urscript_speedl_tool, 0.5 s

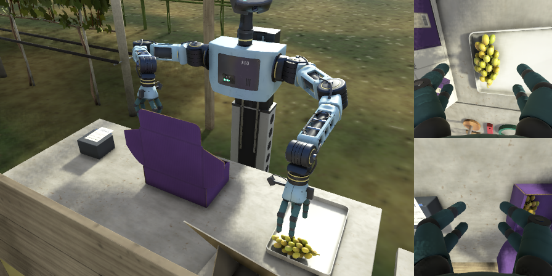R -264 657 1236, -7 99 -13, 87 0 -49, 49, tips 19 -33 131, 19 33 131, -19 33 131, -19 -33 131. L 250 733 686, -3 97 -22, 57 20 80, 100, tips 19 58 131, 19 -58 131, -19 -58 131, -19 58 131. Base. Camera 856, -1 53 85, 100 1 0

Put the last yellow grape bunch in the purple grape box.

speedl(in_tool([0.000, 0.000, 0.000, 0.00, 0.00, 0.00]), a=5) # right
rq_move(141) # right
set_thumb([0.000, 0.000, 0.000]) # right
set_index([0.000, 0.000, 0.000]) # right
set_middle([0.000, 0.000, 0.000]) # right
set_ring([0.000, 0.000, 0.000]) # right
speedl(in_tool([-0.016, 0.017, 0.145, 0.01, 0.00, -0.08]), a=5) # left
rq_move(74) # left
set_thumb([0.000, -0.015, 0.000]) # left
set_index([0.000, 0.011, 0.000]) # left
set_middle([0.000, 0.010, 0.000]) # left
set_ring([0.000, -0.007, 0.000]) # left
set_base([0.000, 0.000, 0.000])
